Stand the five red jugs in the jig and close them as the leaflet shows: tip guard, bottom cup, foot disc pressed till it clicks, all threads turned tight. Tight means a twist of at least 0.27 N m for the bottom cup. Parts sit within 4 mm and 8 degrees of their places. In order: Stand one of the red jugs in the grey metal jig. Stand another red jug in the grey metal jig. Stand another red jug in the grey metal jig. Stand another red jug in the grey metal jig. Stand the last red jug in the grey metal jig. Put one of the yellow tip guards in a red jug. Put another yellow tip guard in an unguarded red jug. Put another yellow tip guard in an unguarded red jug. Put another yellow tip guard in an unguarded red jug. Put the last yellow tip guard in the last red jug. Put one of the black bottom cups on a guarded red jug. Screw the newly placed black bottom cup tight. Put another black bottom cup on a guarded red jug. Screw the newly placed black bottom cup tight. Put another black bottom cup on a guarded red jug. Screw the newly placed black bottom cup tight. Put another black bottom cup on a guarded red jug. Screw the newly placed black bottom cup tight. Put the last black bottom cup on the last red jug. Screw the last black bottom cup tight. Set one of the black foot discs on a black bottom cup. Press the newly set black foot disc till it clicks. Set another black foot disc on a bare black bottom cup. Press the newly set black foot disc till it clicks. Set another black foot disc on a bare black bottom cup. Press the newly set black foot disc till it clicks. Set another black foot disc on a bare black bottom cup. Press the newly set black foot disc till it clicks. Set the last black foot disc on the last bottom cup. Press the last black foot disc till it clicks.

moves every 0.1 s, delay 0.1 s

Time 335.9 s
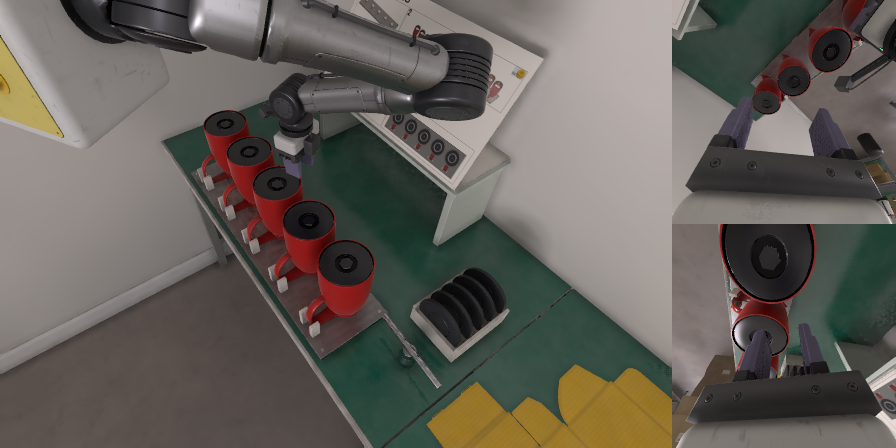C551 R479662423500600500553500585036e541580382 L465611468500600500472500404071e393541496

Re495516482
Re494516482
Re493516483
Re493516484
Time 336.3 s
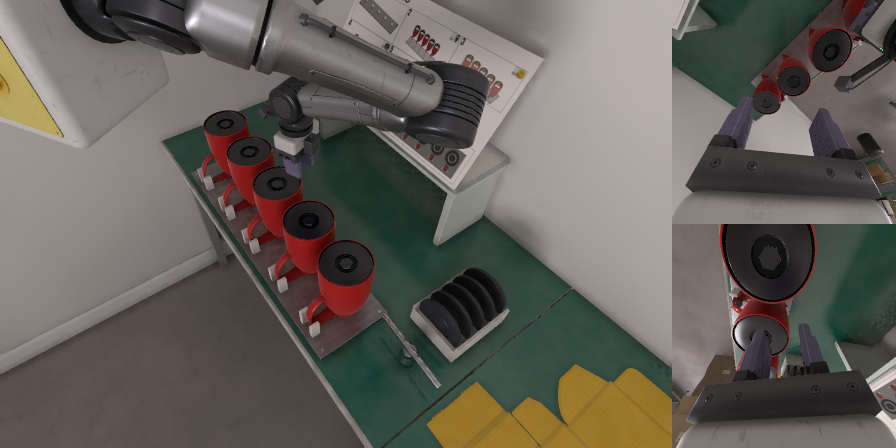C551 R479662423500600500553500585036e538588373 L465611468500600500472500404071e393541496

Re492516484
Re491516484
Re490516484
hold
